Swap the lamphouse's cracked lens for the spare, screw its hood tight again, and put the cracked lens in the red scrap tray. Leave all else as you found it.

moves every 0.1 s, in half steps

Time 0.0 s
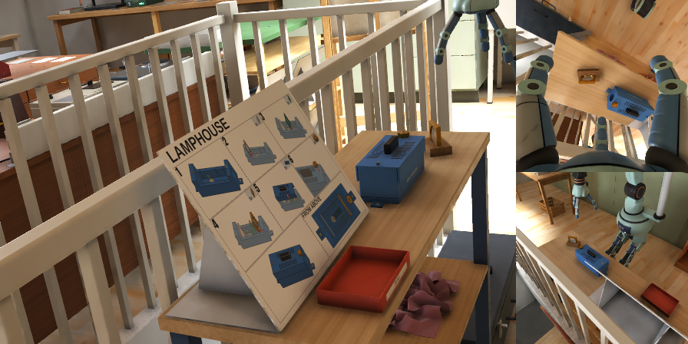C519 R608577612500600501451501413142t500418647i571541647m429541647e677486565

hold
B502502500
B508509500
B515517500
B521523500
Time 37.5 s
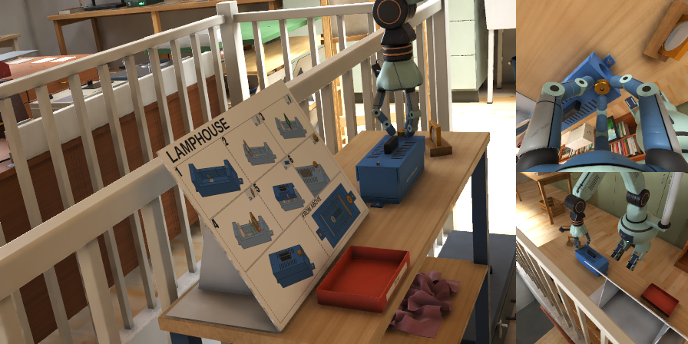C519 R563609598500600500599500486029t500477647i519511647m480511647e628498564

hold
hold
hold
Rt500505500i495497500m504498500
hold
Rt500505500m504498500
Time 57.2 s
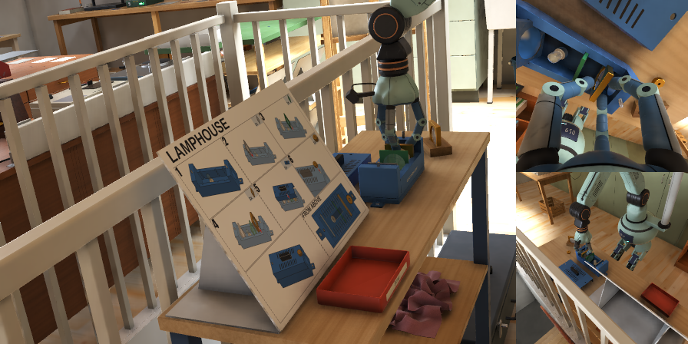C519 R560614591500600500545500589023t500479646i516509645m484509645e624500563

Rt500503501i498499501m502499501
Rt500503501
Rt500504500
Rt500505500i496498500m504498500
Rt500505500i496498500m504497500
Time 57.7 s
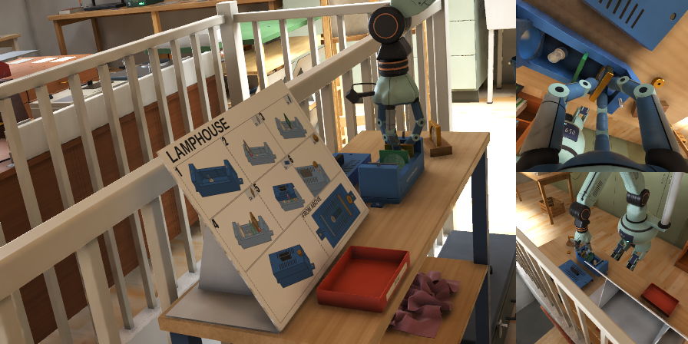C519 R560614591500600500545500589018t500484647i515509647m485509647e624500563

Rt500505500i496497500m504497500
Rt500500499i496497500m499500500
Ri495497500
Rt500500499i495496499m499500499
Ri494496499
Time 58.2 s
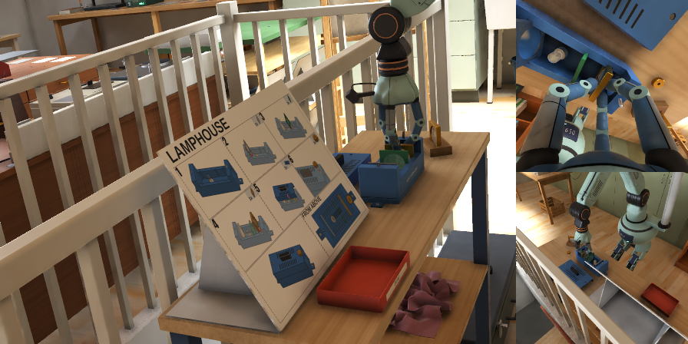C519 R560614591500600500545500589014t500484646i510507648m486509647e624500563

Rt500499500i494495499
hold
Rt500502499i496496497m502498499
Rt500508497i491492493m508495496
Rt500512495i485489489m514492492
Rt500513494i485488489m514491492
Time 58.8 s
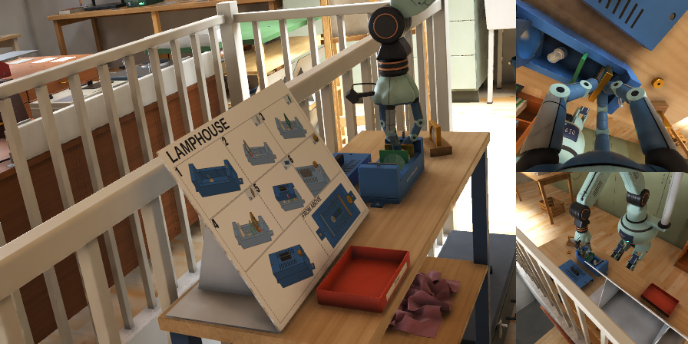C519 R560614591500600500545500589007t500485646i504506646m490507644e624500563

R499496498m510492494
R500488500t500513494
R501476502i488488491m508492495
R501466502i489488491
R501462502
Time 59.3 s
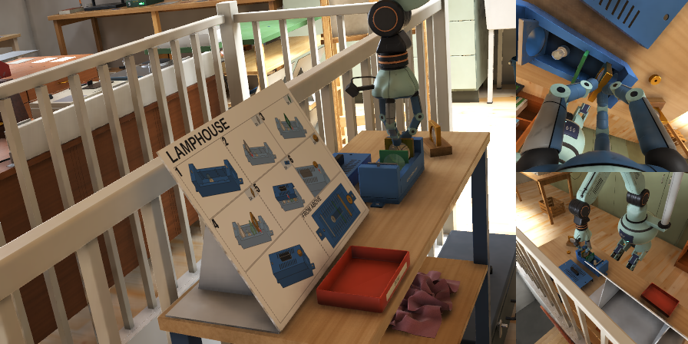C519 R560611591500600500545500589005t500485646i503506646m491506644e626499562

R500456500
R499448498
R495436487t500514493i490487491
R489428467
R479448438
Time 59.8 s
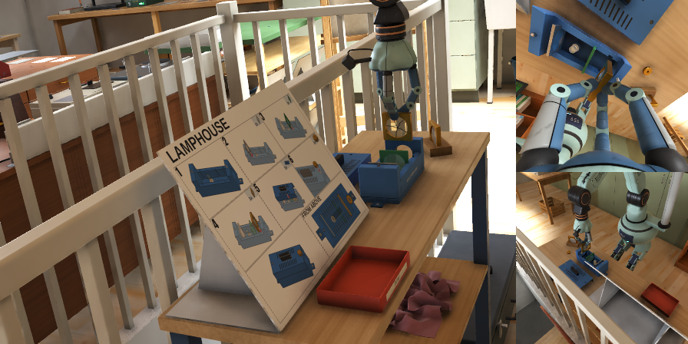C519 R559594588500600500545500589005t500485646i504506646m491506644e632494559

R471474415
R468492406
R468498401500500500500i491486491m507492495
R468500401
R468500401
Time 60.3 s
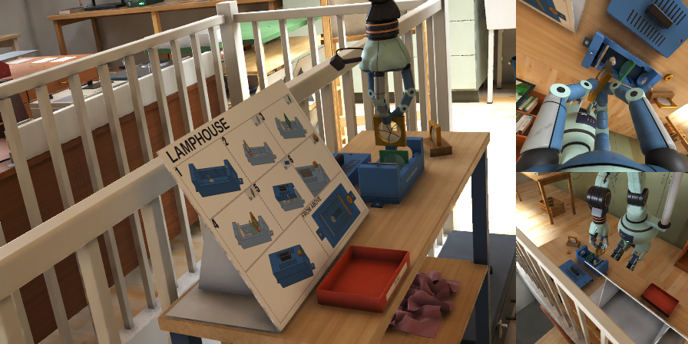C519 R550591562500600501545499589005t500485646i504505646m491505644e630494551

R468500401
R468500401
R468500401
R469500403i492486492m506493496
R466500402
